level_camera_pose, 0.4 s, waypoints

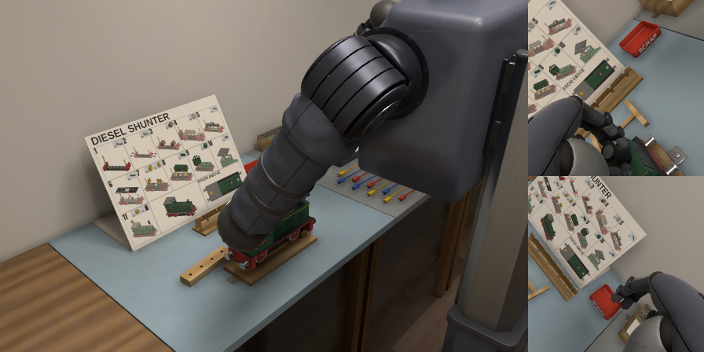R 183 442 1260, 0 100 0, -93 0 37, 78, tips 15 0 124, 24 93 126, 7 93 126, -10 40 66, -21 39 59. L 85 642 1085, 0 100 1, 59 0 -81, 14, tips 14 -30 125, 24 -59 126, 6 -60 125, -10 -40 66, -21 -39 60. Base. Camera 774, 0 48 88, 100 0 0
R546610565500600500407500537078t500500500i500500500m500500500r500500500l500500500 L521661521500600501559500419014t500500500i500500500m500500500r500500500l500500500 B500500500

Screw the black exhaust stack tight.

Rt500499500r500500499 L521660521500600501535501406000t502484496i499505498m499508498r500500497l501500497
